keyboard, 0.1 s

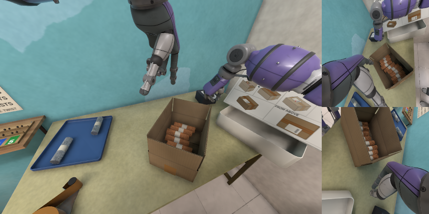R 269 296 454, 42 85 32, -90 44 -1, 0, tips 15 35 125, 17 52 126, 7 44 74, -10 40 66. L -2 107 224, -16 96 -24, -41 -28 -87, 79, tips 15 17 121, 23 -120 117, 6 -34 78, -9 -31 73. Base. Camera 481, 0 60 80, 100 0 0

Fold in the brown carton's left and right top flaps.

R> a13 f2 w4 k2 e6 j3 thumb 0 2 0 L> d1 f12 i2
